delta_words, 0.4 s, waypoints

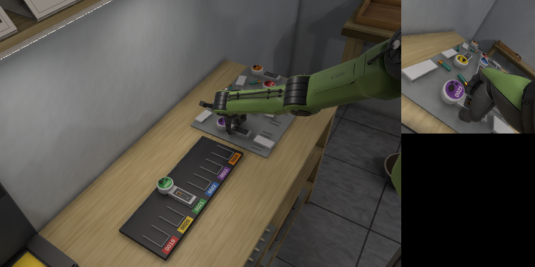R 78 886 945, -1 100 0, 51 0 86, 47, tips 15 16 124, 24 78 126, 6 77 125, -10 40 66. Base. Camera 918, -4 70 72, 100 5 0

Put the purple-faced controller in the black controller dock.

R down 5 tipleft 1t500499500m500501500r500500500 B500500500
